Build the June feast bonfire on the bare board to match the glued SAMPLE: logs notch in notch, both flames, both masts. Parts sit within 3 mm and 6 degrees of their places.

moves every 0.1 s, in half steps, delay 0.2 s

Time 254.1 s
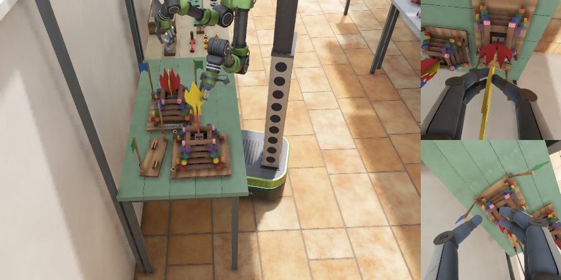C545 R431746685500600500588500453030t500476646i512523646m488523647e506731724 L481748568466594510501511401000t500508644i512492646m488492647e524752640

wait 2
L502510501i500518491m500519490
L503522500500502503500
L504544501501504506500
L504560501500504507500
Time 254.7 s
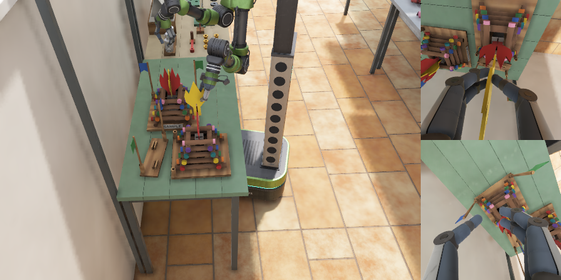C545 R431746685500600500588500453030t500476646i512523646m488523647e506731724 L481749568466594510501511401000t500508644i512492646m488492647e524752640

L506574502500504507500
L503578502
L503570502
L503556502
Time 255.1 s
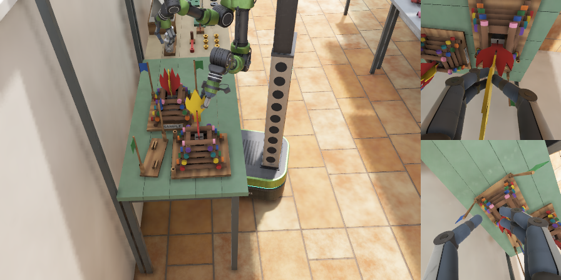C545 R431746685500600500588500453030t500476646i512523646m488523647e506731724 L481760568463592511498511401000t500508644i512492646m488492646e527753647

L503540502
L502526501
L503514502
hold
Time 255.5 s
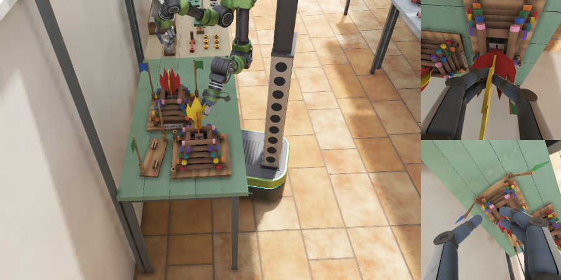C545 R431746685500600500588500453030t500476646i512523646m488523647e506731724 L481770568462592511497511401000t500508644i512492646m488492646e529753653

L503500502
hold
Lt500481490
hold
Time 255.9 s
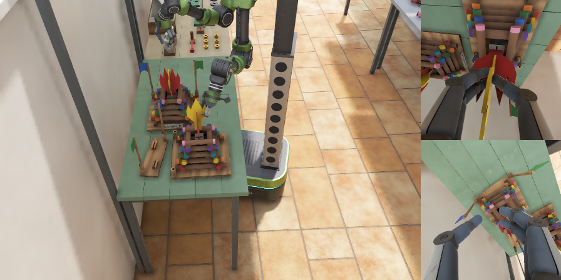C545 R431746685500600500588500453030t500476646i512523646m488523647e506731724 L481772568462592511497511401000t500508644i512492646m488492646e529753654

hold
hold
hold
L504504501
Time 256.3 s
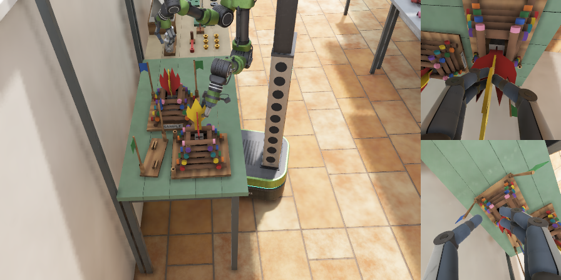C545 R431746685500600500588500453030t500476646i512523646m488523647e506731724 L481772568462592511497511401000t500508644i512492646m488492646e529753654

L506512502
L504512501
hold
hold
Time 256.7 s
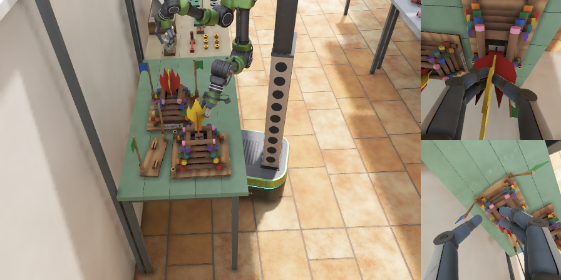C545 R431746685500600500588500453030t500476646i512523646m488523647e506731724 L482773568462592511497511401000t500508645i512492646m488492646e529753654

hold
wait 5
L503510502
L502524504
L502538504
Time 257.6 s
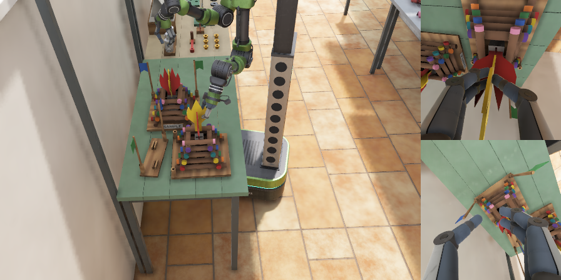C545 R431746685500600500588500453030t500476646i512523646m488523647e506731724 L482774568462592511497511401000t500508645i512492646m488492646e530753655

L502544504
L503540502
L503530502
L503518502
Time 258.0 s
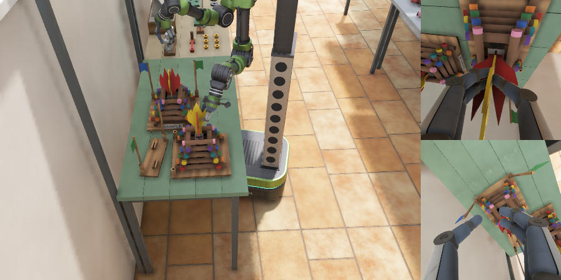C545 R431746685500600500588500453030t500476646i512523646m488523647e506731724 L481779568462592511497511401000t500508645i512492646m488492646e530753657

hold
hold
hold
hold
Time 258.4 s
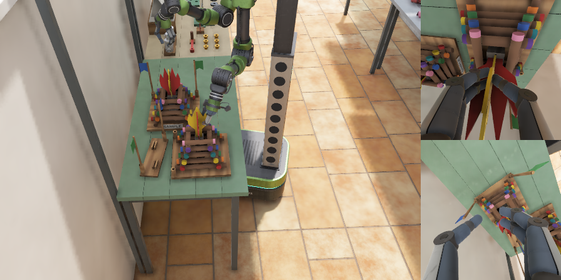C545 R431746685500600500588500453030t500476646i512523646m488523647e506731724 L481784568462592511497511401000t500508645i512492646m488492646e531753658

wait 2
L503504500
L503510500
L503510500
L503506502
hold
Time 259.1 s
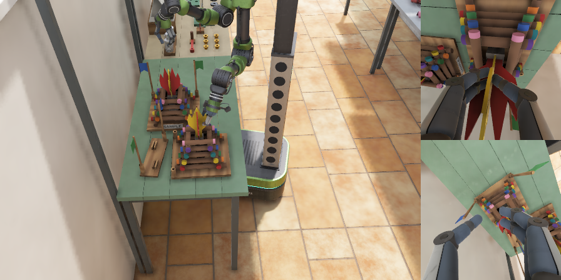C545 R431746685500600500588500453030t500476646i512523646m488523647e506731724 L482785568462592511497511401000t500508645i512492646m488492646e531753658

hold
hold
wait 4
L502506501
L502514501t500486493i500514493m500515492
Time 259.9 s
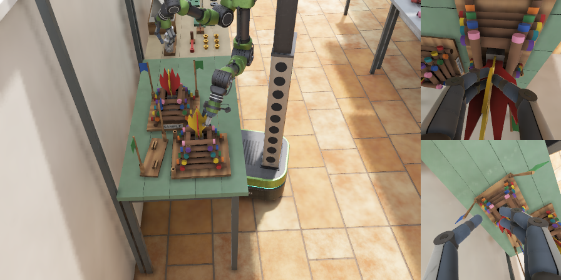C545 R431746685500600500588500453030t500476646i512523646m488523647e506731724 L482786568462592511497511401000t500508645i512492646m488492646e531753659

L500522503t500495498i500505498m500505498
L502520501t500501500i500499500m500499500
L502514501t500502500i500498500m500498500
Lt500503500i500497500m500497500
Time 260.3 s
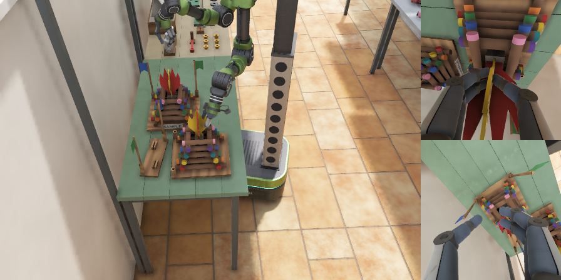C545 R431746685500600500588500453030t500476646i512523646m488523647e506731724 L481788568462592511497511401000t500509645i512491646m488492647e531753659

L503500502500500500500t500504500i500496500m500496500
L503496502t500508500i500492500m500492500
L502484501i500494500
L502466501
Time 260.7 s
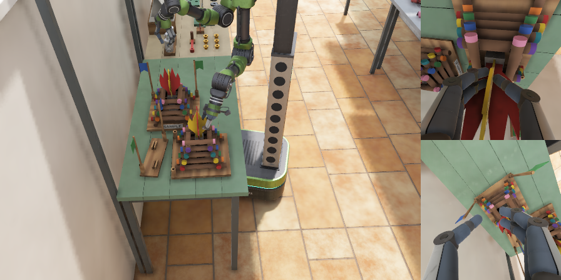C545 R431746685500600500588500453030t500476646i512523646m488523647e506731724 L481790568462592511497511401008t500513645i512488646m488488647e531753659

L502438501
L503414502
L503394502
L503388502
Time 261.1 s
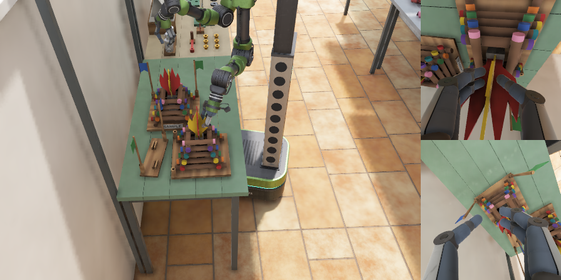C545 R431746685500600500588500453030t500476646i512523646m488523647e506731724 L481783568462592511497511401019t500519645i512483646m488482647e531753658

L504400501
L509422501501500498500
L524458505499496494500
L539490508498492489500
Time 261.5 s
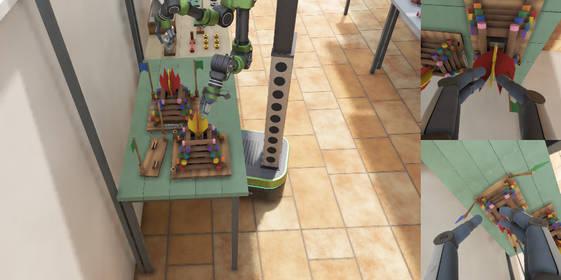C545 R431746685500600500588500453030t500476646i512523646m488523647e506731724 L482765568463592511497510401019t500519645i512483646m488482647e529753652

L553520511495486479500
L560534513494482471500
L561544511493480465500
L561548511494478464500
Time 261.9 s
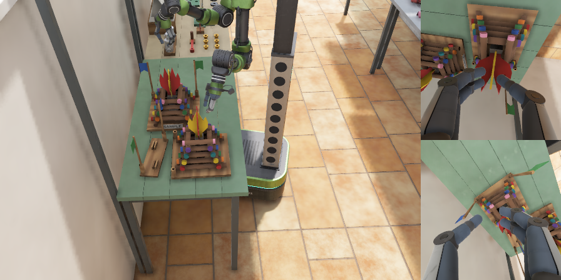C545 R431746685500600500588500453030t500476646i512523646m488523647e506731724 L488764569470595507504509400019t500519645i512483646m488482647e529753652

L559550510494478464500
L556550511496480468500
L547542509497486476500
L539534508499490484500
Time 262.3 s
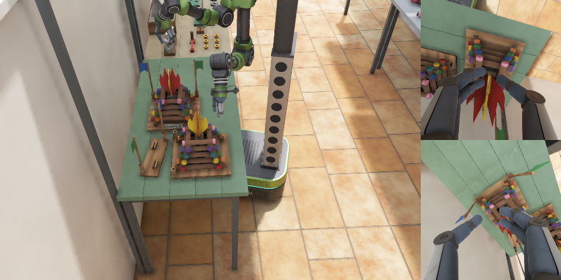C545 R431746685500600500588500453030t500476646i512523646m488523647e506731724 L499773571490600501518503402019t500519645i512483646m488482647e531753659

L524520505
hold
hold
L503498502
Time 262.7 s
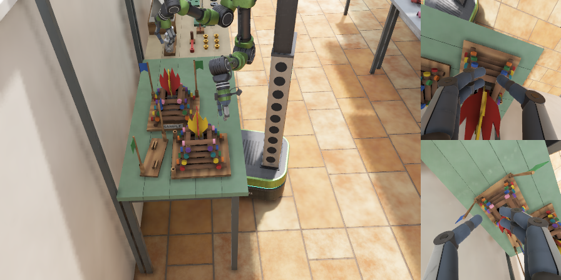C545 R431746685500600500588500453030t500476646i512523646m488523647e506731724 L505778571500600500524500403019t500519645i512483646m488482647e533753663

hold
L503498502
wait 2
B500502502
B500507509
B500515519
B500523529
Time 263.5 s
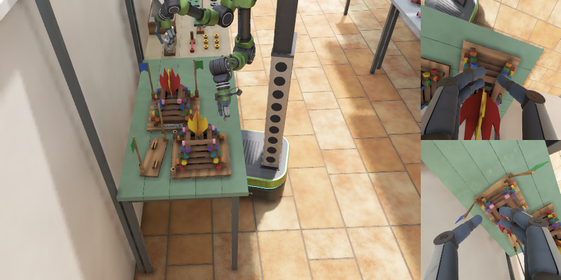C545 R431746685500600500588500453030t500476646i512523646m488523647e506731723 L505778571500600500524500403019t500519645i512483646m488482647e533753663

B500531537
B500538546
B500544554
B499548560
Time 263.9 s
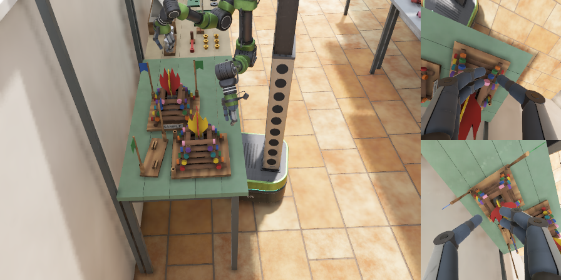C545 R431746667500600499592500460030t500476646i512523646m488523647e503731710 L514778559500600500532500405019t500519645i512483646m488482647e535753652

B499552565
B498556569
B498558572
B498558573
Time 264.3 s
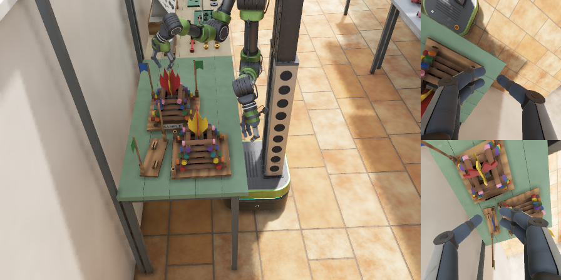C545 R435746623500600500597500477030t500476646i512523646m488523647e499731680 L536778532500600500548500412019t500519645i512483646m488482647e540753628

B498558572
B498557570
B498555568
B499551564
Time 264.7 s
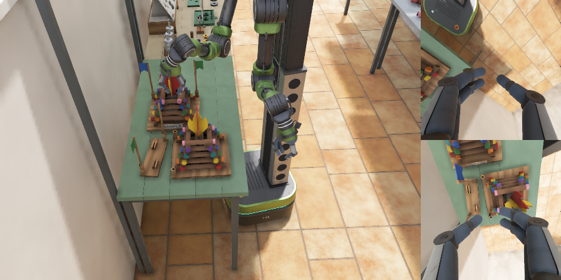C545 R452746573500600500600500498030t500476646i512523646m488523647e501731642 L570779506500600500566500425019t500519645i512483646m488482647e553753600

B499546558
B499541551
B499535543
B500528534
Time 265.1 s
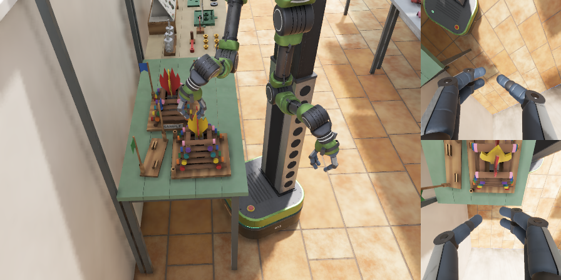C545 R478746528500600500598500519030t500476646i512523646m488523647e513731604 L607779488500600500580500440019t500519645i512483646m488482647e573753575

B501520525
B501512516
hold
hold
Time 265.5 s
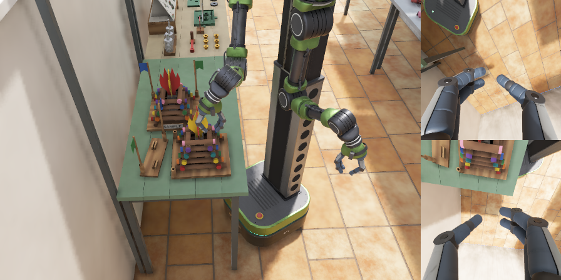C545 R492745513500600500596500528030t500476646i512523646m488523647e518731593 L625778484499600500585501448019t500519645i512483646m488482647e580753568

hold
hold
hold
hold
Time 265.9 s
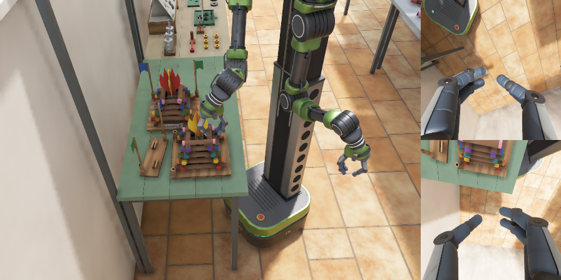C545 R493745511500600500596500529030t500476646i512523646m488523647e519731591 L626778484500600499586500449019t500519645i512483646m488482647e581753567

hold
hold
hold
R496502499
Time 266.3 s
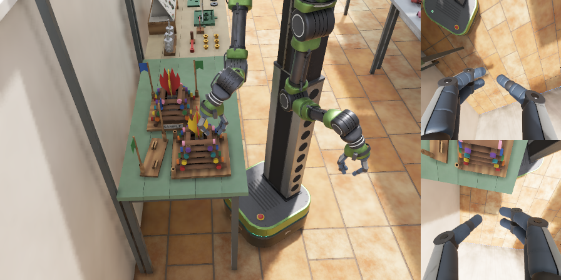C545 R493746511500600500596500529030t500476646i512523646m488523647e519731591 L626778483500600500586500449019t500519645i512483646m488482647e581753567

R485504504
R469506512
R446510528506502502500
R424512542512506504500
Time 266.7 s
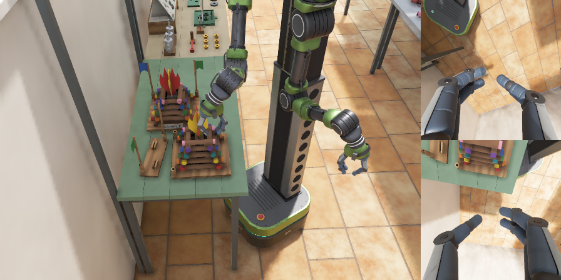C545 R492746511500600500596500529030t500476646i512523646m488523647e519731591 L626778484500600499586500449019t500519645i512483646m488482647e581753567

R405514558519510504500
R395516568527512504500
R392518576531514505500
R396520581535516505500
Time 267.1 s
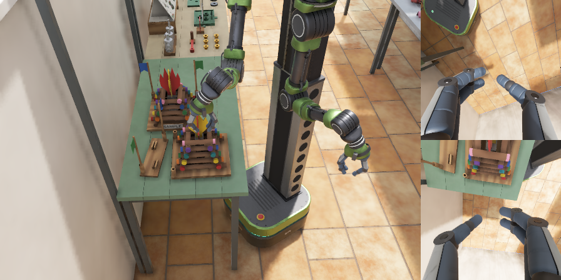C545 R481747519499600505596500526030t500476646i512523646m488523647e514732594 L626778483500600500586500449019t500519645i512483646m488482647e581753567

R401518584537516507500
R405518589541518505500
R408518594542518503500
R412520597544520504500t500503500i500497500m500497500
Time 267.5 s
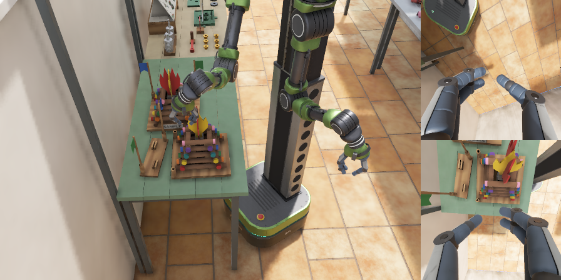C545 R462750534497597525599498517030t500476646i512523646m488523647e507732595 L626778483500600500586500449019t500519645i512483646m488482647e581753567

R418522601543520501500t500506498i500496499m500496499
R423522605543520501500t500502500i500497500m500497500
R430522609543518499500t500507498i500495499m500495499
R436522614541518497500t500499501i500501501m500501501
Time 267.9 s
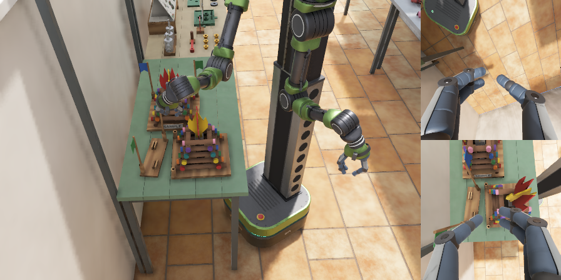C545 R446753552500587549600497505025t500479645i512521646m488521646e500732597 L626778483500600500586500449019t500519645i512483646m488482647e581753567

R443522619540516496500i500501501m500501501
R449522621537516497500
R455526622534514497500
R460532621531514495500
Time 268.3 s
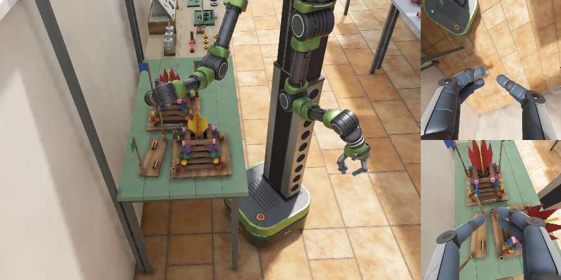C545 R433757575509570571600496491023t500480645i512520647m488520647e493734604 L626778483500600500586500449019t500519645i512483646m488482647e581753567

R470540611525510496500
R479546595518506498500
R489548563510502500500
R495544531
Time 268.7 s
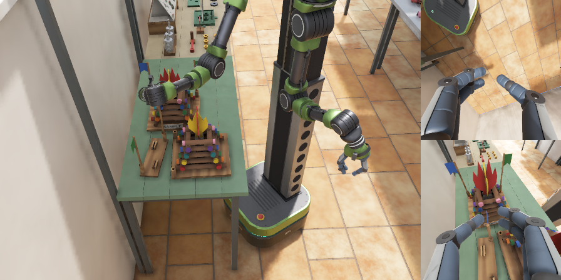C545 R427761595517558580598495483024t500479646i512520647m488520647e491737611 L626778483500600500586500449019t500519645i512483646m488482647e581753567

R499530509
hold
R501506496500500500500
hold
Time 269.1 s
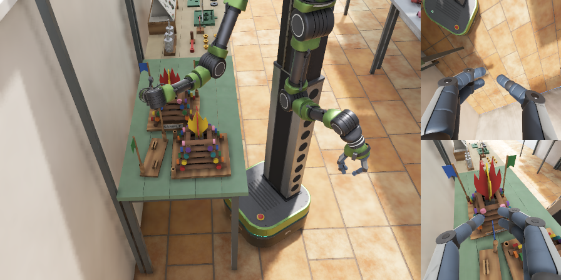C545 R426769604518554582598496482024t500479646i512520647m488520647e493740616 L626778483500600500586500449019t500519645i512483646m488482647e581753567

hold
R500500497
hold
hold
hold
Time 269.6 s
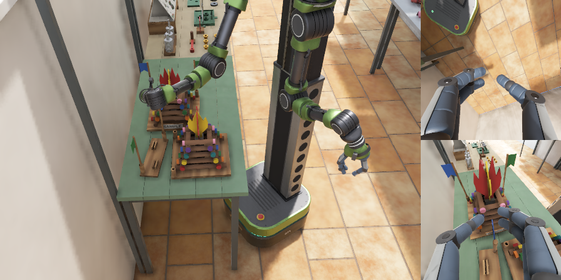C545 R426769603518554582598496482024t500479646i512520647m488520647e493740616 L626778483500600500586500449019t500519645i512483646m488482647e581753567

hold
R499502494
R497504490
hold
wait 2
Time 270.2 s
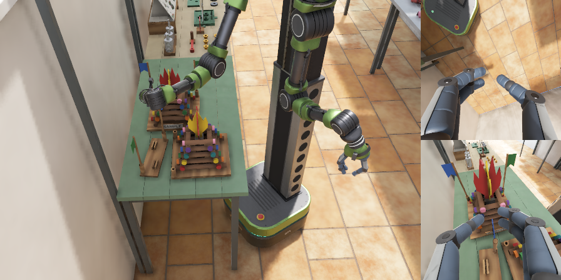C545 R426770603518554582598496482024t500479646i512520647m488520647e492739615 L626778483500600500586500449019t500519645i512483646m488482647e581753567

hold
R503512492
R505528489t500504500i500495500m500495500
R504552488t500505500i500494500m500494500
R500568493t500505500i500494500m500494500
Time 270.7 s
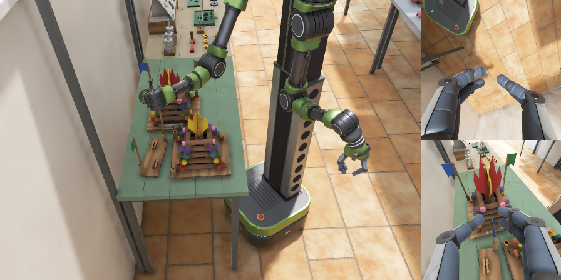C545 R426771602518554582598496482024t500479646i512520647m488520647e492739615 L626778483500600500586500449019t500519645i512483646m488482647e581753567

R500566497t500505500i500494500m500494500
R500554497t500505500i500494500m500494500
R501532498t500505500i500494500m500494500
R500516497t500505500i500494499m500493499
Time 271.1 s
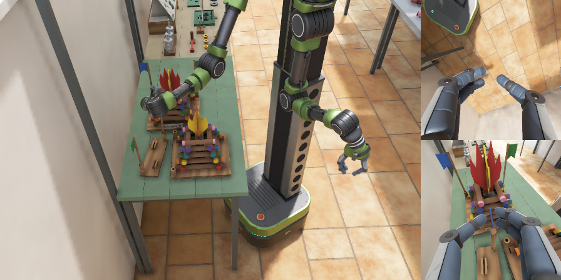C545 R426780601518554582598496482012t500485646i512514647m488514647e492738614 L626778483500600500586500449019t500519645i512483646m488482647e581753567

Rt500505500i500494499m500494499
Rt500505500i500495500
Rt500504498i500497499m500496499
R500498497t500512493i500491495m500490495
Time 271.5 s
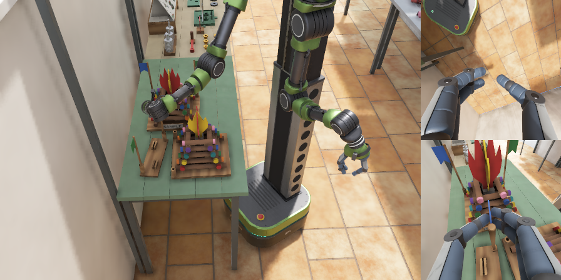C545 R426784601518554582598496482000t500490646i512507647m488507647e491738614 L626778483500600500586500449019t500519645i512483646m488482647e581753567

R500488497t500520488i500484491m500483491
R500474497t500521487i500484491m500482490
R501462498t500520488i500484492
R501454498t500520489
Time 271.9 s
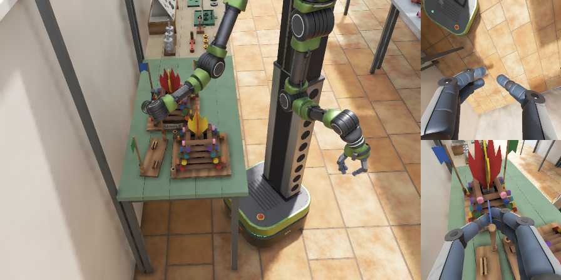C545 R426783601518554582598496482000t500492645i512506646m488506646e491738614 L626778483500600500586500449019t500519645i512483646m488482647e581753567

R501442498
R499432494501502498500
R501430481501506498500
R505432465499512502500
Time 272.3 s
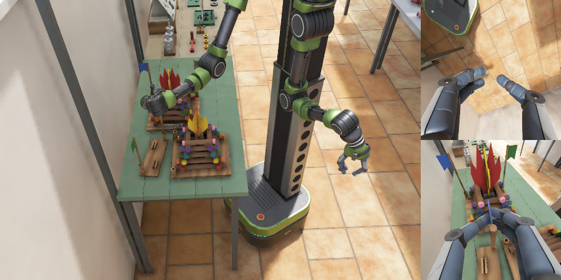C545 R426776601518554582598496482000t500493644i512506646m488506646e492739615 L626778483500600500586500449019t500519645i512483646m488482647e581753567

R512442438487512511500
R517450414472512519500
R520462409455510525500
R519468418441508527500
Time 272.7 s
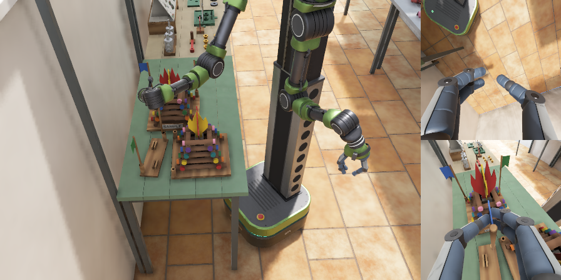C545 R427764597521556580597497477000t500493644i512506646m488506646e490736611 L626778483500600500586500449019t500519645i512483646m488482647e581753567

R519476435435510525500
R515482447434514524500
R511486456433518521500
R508490461434522520500
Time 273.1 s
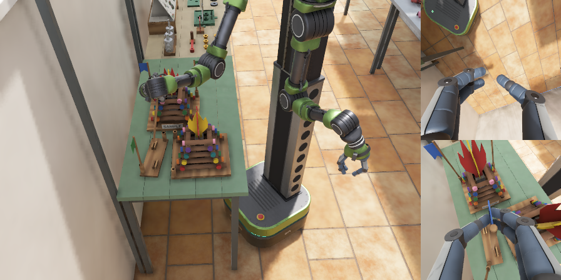C545 R431758582514581557596504471000t500493644i512506646m488506646e492736609 L626778483500600500586500449019t500519645i512483646m488482647e581753567

R507492466435526515500
R508492469436530511500
R508494471437532506500
R507494473436534504500
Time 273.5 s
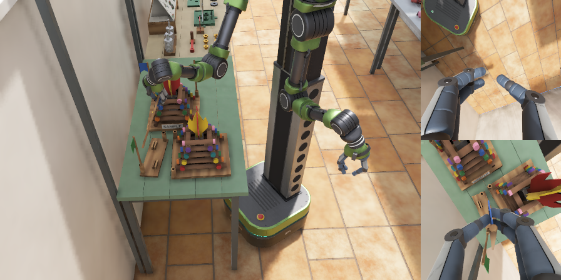C545 R432756574507598518591501458000t500493644i512506646m488506646e495740614 L626778483500600500586500449019t500519645i512483646m488482647e581753567

R507496476438538498500
R506498477440540492500
R505500479443542487500
R504500481447544482500
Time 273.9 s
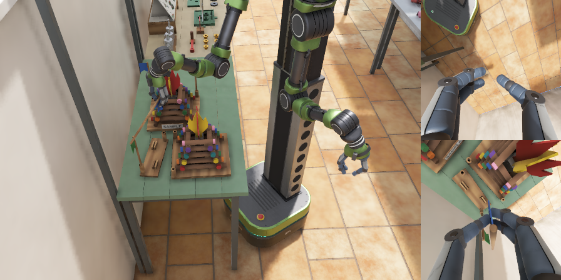C545 R434755568504597478581484443000t500493644i512506646m488506646e497744622 L626778483500600500586500449019t500519645i512483646m488482647e581753567

R502500480447546477500
R504500481451546472500
R504500481453546469500
R504500481457544464500
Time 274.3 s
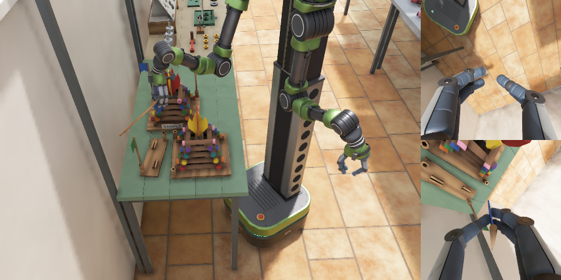C545 R435754565503584446561456434000t500493644i512506646m488506646e499746629 L626778483500600500586500449019t500519645i512483646m488482647e581753567

R504502481459544461500
R502502480461544458500
R503502478465544453500
R503502478469544451500
